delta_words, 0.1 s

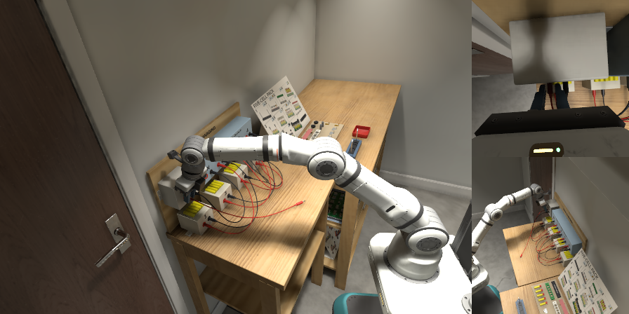R -239 647 759, -29 94 18, 51 0 86, 18. Base. Camera 821, -7 55 83, 99 12 0

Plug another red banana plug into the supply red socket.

R right 0 tipaway 0 open 3 B500500500
